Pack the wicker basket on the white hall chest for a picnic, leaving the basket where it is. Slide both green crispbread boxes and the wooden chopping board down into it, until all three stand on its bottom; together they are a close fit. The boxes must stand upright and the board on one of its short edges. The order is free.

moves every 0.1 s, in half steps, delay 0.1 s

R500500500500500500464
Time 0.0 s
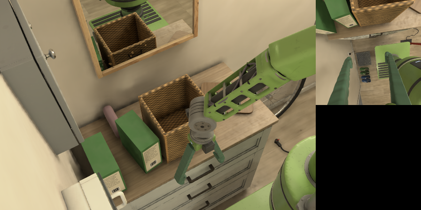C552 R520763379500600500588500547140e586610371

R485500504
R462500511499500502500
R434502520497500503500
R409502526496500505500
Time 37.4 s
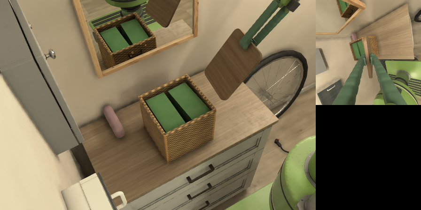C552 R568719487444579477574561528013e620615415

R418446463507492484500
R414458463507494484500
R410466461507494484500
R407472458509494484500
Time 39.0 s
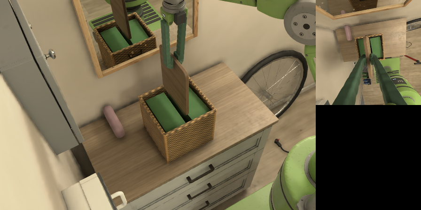C552 R501708456495600497588506547013e582618399

hold
hold
R510508492506496505500
R519518482512494508500
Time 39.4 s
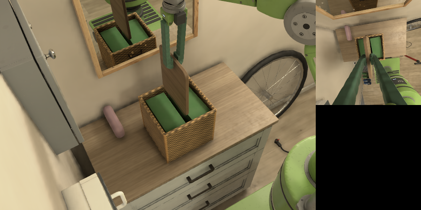C552 R501708456495600498588505547013e584616398

R519520478513496506500
R509524484507498503500
R504528495502500501500
R503526497500500500500
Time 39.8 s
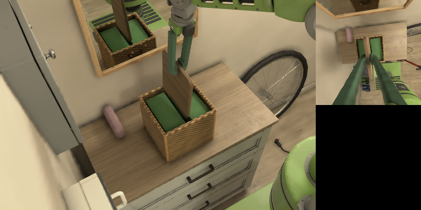C552 R504714452490599506586505550013e589612392

R503524497
R501522498
R499522502
R499524502498500499500
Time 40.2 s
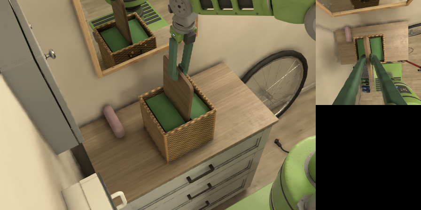C552 R505720452490599506586505550013e589613393

R498532505496500498500
R494542508495500498500
R492552514493500497500
R491558516491500496500
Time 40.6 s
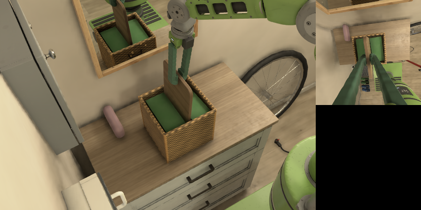C552 R504728454492600503586505550013e583617398

R492562514493500497500
R493566510496500498500
R498574504498500499500
R502582501
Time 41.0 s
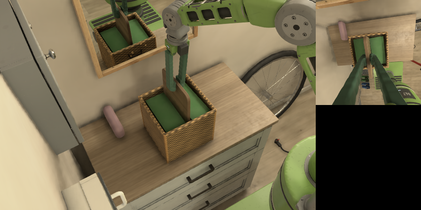C552 R502743456494600498587506550013e576623404

R500584500
R500576500
R500556500
R503538499
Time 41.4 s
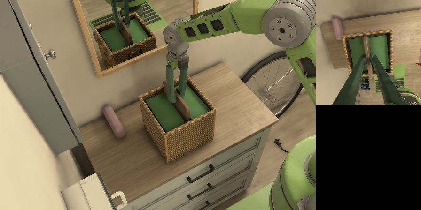C552 R502761456495600498587506550013e571628408

R503528499
R500522500498500499515
R500512500
hold
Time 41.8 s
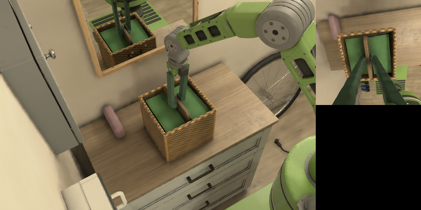C552 R502767457495600497586506550013e569630410

hold
R500502500
hold
hold
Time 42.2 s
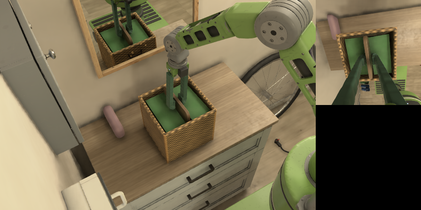C552 R502768456495600497587506550028e569631410

hold
R500476500
R500454500500500500522
R501440498
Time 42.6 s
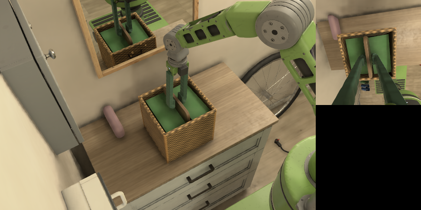C552 R502763457495600497587506550028e571629409

R501436498
R500424500
R500418500
R500432500
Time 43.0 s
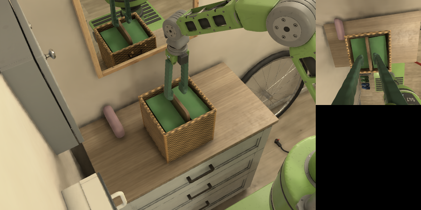C552 R502746456495600497587506550049e576623405

R500454500
R500478500
hold
hold
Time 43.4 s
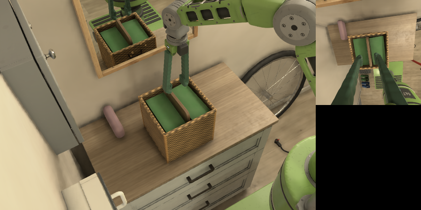C552 R502740456495600497587506550050e577622404

R499500502
hold
R500500500
hold
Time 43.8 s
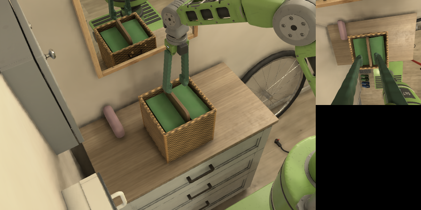C552 R502740457495600497587506550050e577622404

hold
hold
hold
hold
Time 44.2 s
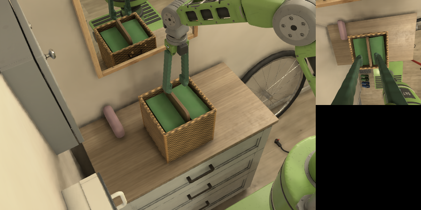C552 R502740456495600497587506550050e577622404

hold
hold
hold
hold
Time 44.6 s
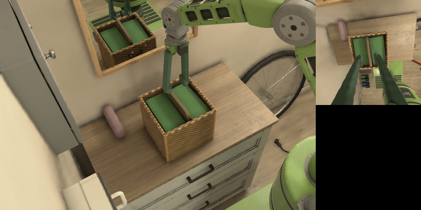C552 R502740456495600497587506550050e577622404

done
